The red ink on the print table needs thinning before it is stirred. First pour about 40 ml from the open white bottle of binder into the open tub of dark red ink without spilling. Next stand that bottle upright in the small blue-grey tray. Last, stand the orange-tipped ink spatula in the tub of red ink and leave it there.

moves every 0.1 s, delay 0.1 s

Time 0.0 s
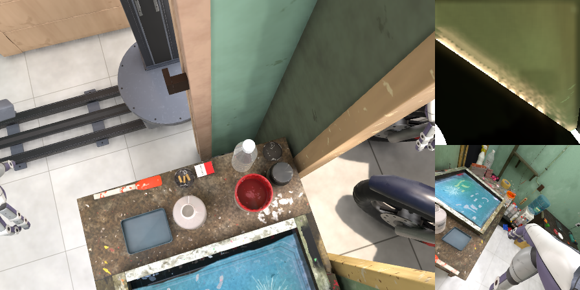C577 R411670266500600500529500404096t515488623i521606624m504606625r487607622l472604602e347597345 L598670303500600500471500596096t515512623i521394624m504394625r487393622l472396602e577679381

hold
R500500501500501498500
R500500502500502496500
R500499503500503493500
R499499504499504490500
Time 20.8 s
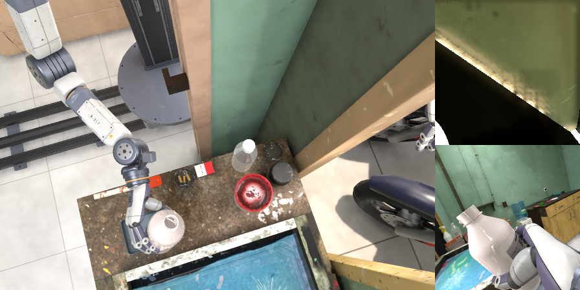C577 R468733248568537437443473422074t516501624i520589625m503590625r487592622l472588609e394726358 L598670303500600500471500596096t515512623i521394624m504394625r487393622l472396602e577680381

R473508503508507487500e492504514
R475509503507506488500e493503512
R478510502506505489500e494503511
R484516501504504492500e498503510
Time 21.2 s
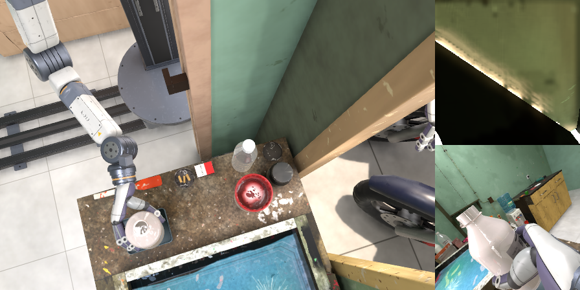C577 R458737248569531435434492426074t515501624i520589625m503590625r487592622l473588609e391727363 L598670303500600500471500596096t515512623i521394624m504394625r487393622l472396602e577679381

R490520501503503496500
R496519501
R499514501
R500507501500500500500
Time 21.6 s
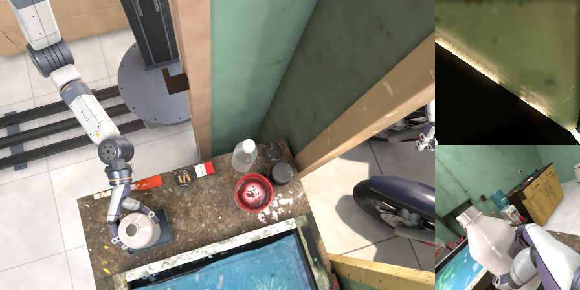C577 R456745249569530434432496427074t515501624i520589625m503590625r487592622l473588609e393728366 L598670303500600500471500596096t515512623i521394624m504394625r487393622l472396602e577680381

hold
hold
hold
hold
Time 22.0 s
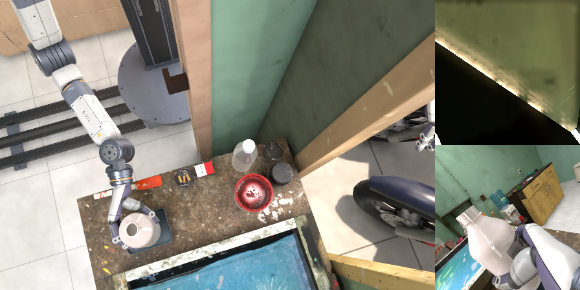C577 R455746249569530434432497427074t515501624i520589625m503590625r487592622l473588609e393728366 L598670303500600500471500596096t515512623i521394624m504394625r487393622l472396602e577680381

hold
hold
hold
hold
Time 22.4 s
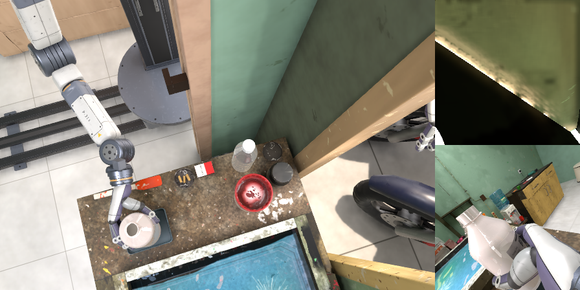C577 R455745249569530434432496427074t515501624i520589625m503590625r487592622l473588609e393728366 L598670303500600500471500596096t515512623i521394624m504394625r487393622l472396602e577680381

hold
hold
hold
hold
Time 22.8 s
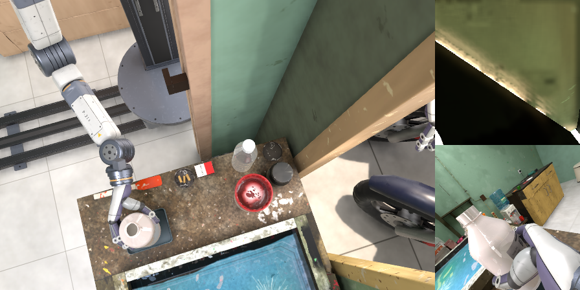C577 R455745249569530434432496427074t515501624i520589625m503590625r487592622l473588609e393728366 L598670303500600500471500596096t515512623i521394624m504394625r487393622l472396602e577680381

hold
hold
hold
hold
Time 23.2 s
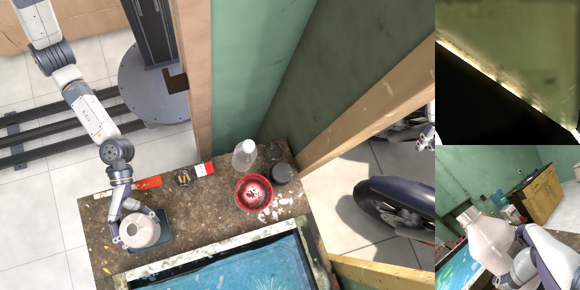C577 R455745249569530434432496427074t515501624i520589625m503590625r487592622l473588609e393728366 L598670303500600500471500596096t515512623i521394624m504394625r487393622l472396602e577680381

hold
hold
hold
R501500501
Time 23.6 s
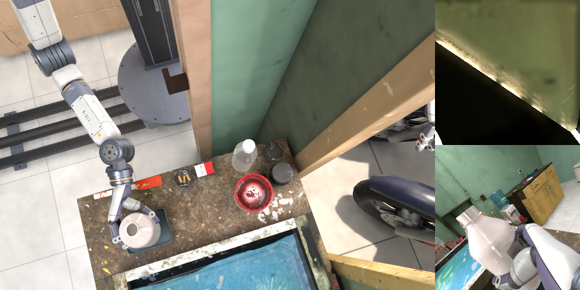C577 R455745249569530434432496427074t515501624i520589625m503590625r487592622l473588609e393728366 L598670303500600500471500596096t515512623i521394624m504394625r487393622l472396602e577680381

R501502501
R500504501500499499500
R499505501
R499506501
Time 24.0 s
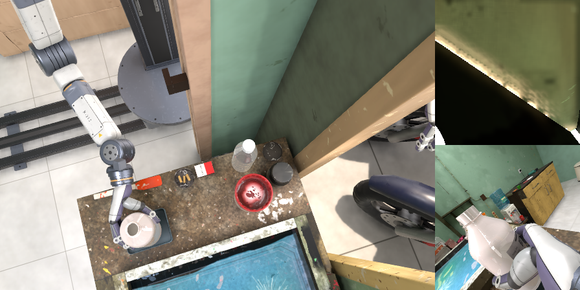C577 R455747249570529434432497427074t515501624i520589625m503590625r487592622l473588609e394728367 L598670303500600500471500596096t515512623i521394624m504394625r487393622l472396602e577680381

R500506501501500500500
R500505501
R500504501
R500505500
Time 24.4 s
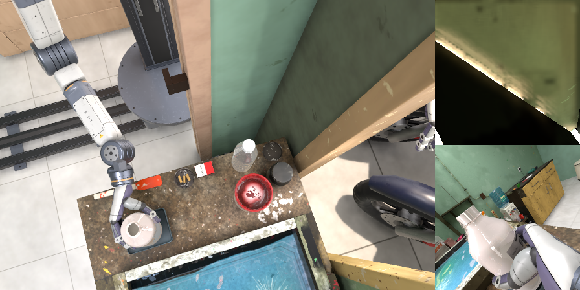C577 R456749249570530435432498427074t515501624i520589625m503590625r487592622l473588609e395728367 L598670303500600500471500596096t515512623i521394624m504394625r487393622l472396602e577680381

R499505500
R499505500
R500504501
R501503501
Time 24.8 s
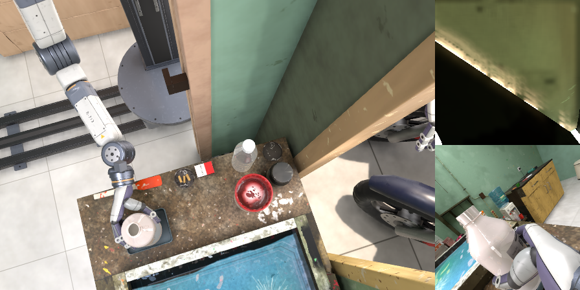C577 R455752249570530435432498427074t515501624i520589625m503590625r487592622l473588609e396729368 L598670303500600500471500596096t515512623i521394624m504394625r487393622l472396602e577680381

R500499501
hold
hold
hold
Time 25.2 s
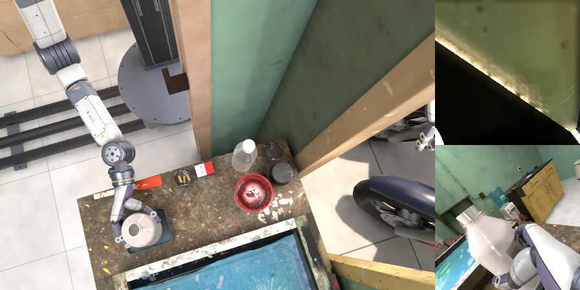C577 R455752249570530435432498427074t516501624i520589625m503590625r487592621l473588609e396729368 L598670303500600500471500596096t515512623i521394624m504394625r487393622l472396602e577680381

hold
hold
hold
Rt500524499i500487500r501497500l500499500
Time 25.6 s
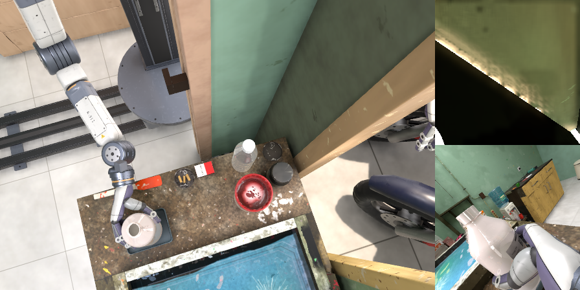C577 R455752249570530435432498427074t516501624i520589625m503590625r487592621l473588609e396729368 L598670303500600500471500596096t515512623i521394624m504394625r487393622l472396602e577680381

Rt500511501i500494501m500496500r500499500
Rt500499500i500501500m500501500r500501500l500501500
Rt500497500i500502500m500503500r500503500l500502500
R500500500t500496500i500504500m500504500r500504500l500504499
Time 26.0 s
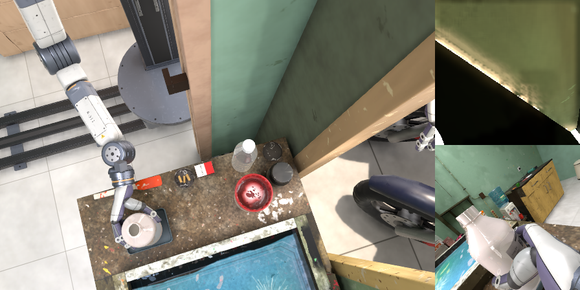C577 R455752249570530435432498427078t515499624i520592625m503592625r487594621l472590609e396729368 L598670303500600500471500596096t515512623i521394624m504394625r487393622l472396602e577680381

Rt500489500i500512500m500513500r500509500l500512495
Rt501487498i501513499m501514500r500512500
Rt500492499m501510500
Rt500498500i501503499l499506497
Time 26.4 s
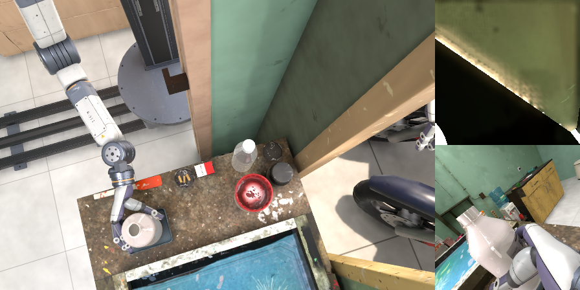C577 R455752249570530435432498427096t515486622i521605624m504606626r487606622l473600605e396729368 L598670303500600500471500596096t515512623i521394624m504394625r487393622l472396602e577680381

hold
hold
hold
hold
